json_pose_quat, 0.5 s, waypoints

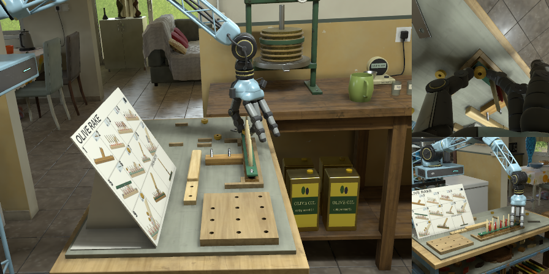R 875 196 72, 1 1 -100, 68 -74 0, 23, tips 0 -25 175, 30 110 169, 0 21 178, -30 105 171. Base. Camera 835 -1228 565, -6 94 -34, 100 5 -5
{"arm": {"position": [0.875, 0.196, 0.072], "rotation": [0.002, -0.932, -0.363, -0.004], "gripper": 0.023, "thumb": [0.000, -0.025, 0.175], "index": [0.030, 0.110, 0.169], "middle": [0.000, 0.021, 0.178], "ring": [-0.030, 0.105, 0.171]}, "base": [0.000, 0.000, 0.000]}

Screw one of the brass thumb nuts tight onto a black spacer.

{"arm": {"position": [0.875, 0.197, 0.071], "rotation": [0.002, -0.946, -0.323, -0.003], "gripper": 0.025, "thumb": [0.000, -0.024, 0.174], "middle": [0.000, 0.023, 0.177], "ring": [-0.030, 0.108, 0.169]}}
